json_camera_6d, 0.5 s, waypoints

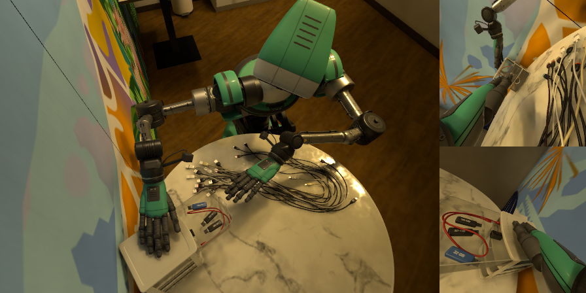R -152 216 754, 9 69 71, 6 71 -70, 30, tips 55 104 74, 27 143 96, 4 154 101, -18 145 97, -39 123 85. L 104 158 859, -17 90 40, 81 -10 57, 30, tips 55 -104 74, 27 -144 97, 5 -154 102, -18 -145 98, -39 -121 88. Camera 859, -7 -57 -82
{"right": {"position": [-0.152, 0.216, 0.754], "rotation": [0.994, -0.106, -0.016, 0.064, 0.712, -0.699], "gripper": 0.030, "thumb": [0.055, 0.104, 0.074], "index": [0.027, 0.143, 0.096], "middle": [0.004, 0.154, 0.101], "ring": [-0.018, 0.145, 0.097], "little": [-0.039, 0.123, 0.085]}, "left": {"position": [0.104, 0.158, 0.859], "rotation": [-0.558, -0.426, 0.712, 0.812, -0.103, 0.574], "gripper": 0.030, "thumb": [0.055, -0.104, 0.074], "index": [0.027, -0.144, 0.097], "middle": [0.005, -0.154, 0.102], "ring": [-0.018, -0.145, 0.098], "little": [-0.039, -0.121, 0.088]}}

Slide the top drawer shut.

{"right": {"position": [-0.152, 0.219, 0.758], "rotation": [0.994, -0.108, -0.016, 0.068, 0.730, -0.680], "gripper": 0.015, "thumb": [0.056, 0.104, 0.074], "index": [0.026, 0.143, 0.096], "middle": [0.005, 0.144, 0.112], "ring": [-0.018, 0.145, 0.098], "little": [-0.039, 0.123, 0.085]}, "left": {"position": [0.051, 0.193, 0.839], "rotation": [-0.557, -0.426, 0.713, 0.812, -0.103, 0.574], "gripper": 0.030, "thumb": [0.055, -0.104, 0.074], "index": [0.027, -0.144, 0.096], "middle": [0.004, -0.153, 0.102], "ring": [-0.018, -0.144, 0.099], "little": [-0.040, -0.123, 0.086]}}
